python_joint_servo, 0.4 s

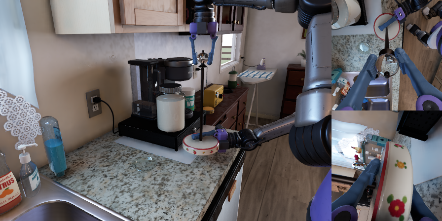R joints 76 -20 -116 50 -101 -25 -77, 494 347 79, 21 98 -1, 0 -1 -100, 26. L joints 149 -22 128 76 38 98 109, 475 336 400, -1 -1 -100, -54 -84 1, 31. Torso joints 269. Camera -247 649 496, 91 -23 -34, -25 -97 -2
right.servo_j([1.330, -0.348, -2.020, 0.874, -1.761, -0.431, -1.350])
right.gripper.move(0.026)
left.servo_j([2.594, -0.390, 2.226, 1.326, 0.663, 1.713, 1.898])
left.gripper.move(0.031)
torso.move(0.269)

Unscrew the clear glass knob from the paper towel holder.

right.servo_j([1.326, -0.345, -2.018, 0.877, -1.759, -0.433, -1.356])
right.gripper.move(0.000)
left.servo_j([2.592, -0.400, 2.211, 1.327, 0.671, 1.716, 2.743])
left.gripper.move(0.000)
